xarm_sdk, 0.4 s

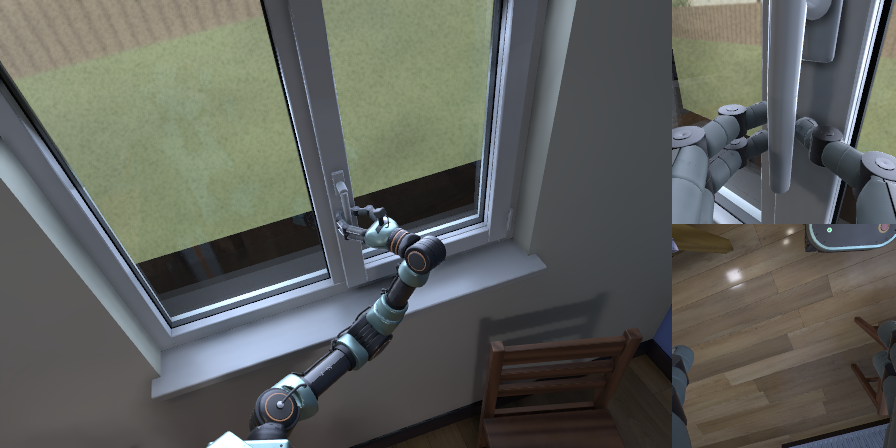R 313 -326 1039, 0 0 -100, 0 100 0, 126, tips 0 -75 146, 12 74 147, -12 74 147. L 256 645 1337, -76 64 1, 64 76 0, 14, tips 0 15 146, 12 -15 146, -12 -15 146. Camera 373 -221 2123, -12 72 -68, 99 3 -15
right.set_servo_cartesian([313.1, -325.8, 1039.2, -180.0, -0.1, -179.9])
right.set_gripper_position(850)
right.move_thumb(0.0, -74.9, 145.6)
right.move_index(11.5, 73.6, 146.7)
right.move_middle(-11.5, 73.6, 146.7)
left.set_servo_cartesian([256.1, 645.3, 1337.0, 12.0, -89.2, -52.1])
left.set_gripper_position(92)
left.move_thumb(0.0, 15.5, 145.5)
left.move_index(11.5, -15.3, 146.5)
left.move_middle(-11.5, -15.3, 146.5)

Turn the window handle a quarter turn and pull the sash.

right.set_servo_cartesian([313.2, -325.8, 1039.0, -180.0, 0.0, -179.9])
left.set_servo_cartesian([263.3, 650.3, 1337.3, 110.7, -86.9, -150.8])
left.set_gripper_position(0)
left.move_thumb(0.0, 7.6, 145.5)
left.move_index(11.5, -7.5, 146.5)
left.move_middle(-11.5, -7.5, 146.5)
